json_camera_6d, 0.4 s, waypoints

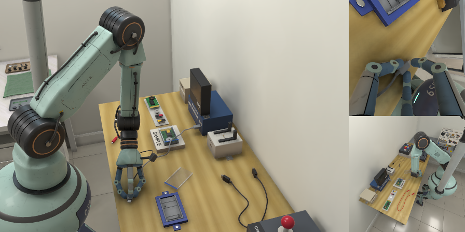R -146 261 1199, 6 98 -20, -79 -8 -61, 21, tips 0 -16 145, 15 9 146, -19 11 147. Base. Camera 920, -3 -82 -58
{"arm": {"position": [-0.146, 0.261, 1.199], "rotation": [0.617, -0.192, -0.763, -0.785, -0.082, -0.614], "gripper": 0.021, "thumb": [0.000, -0.016, 0.145], "index": [0.015, 0.009, 0.146], "middle": [-0.019, 0.011, 0.147]}, "base": [0.000, 0.000, 0.000]}

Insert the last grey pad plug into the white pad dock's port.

{"arm": {"position": [-0.148, 0.265, 1.201], "rotation": [0.551, -0.230, -0.802, -0.825, -0.004, -0.566], "gripper": 0.023, "thumb": [0.000, -0.018, 0.146], "index": [0.012, 0.007, 0.145], "middle": [-0.019, 0.007, 0.146]}, "base": [0.000, 0.000, 0.000]}
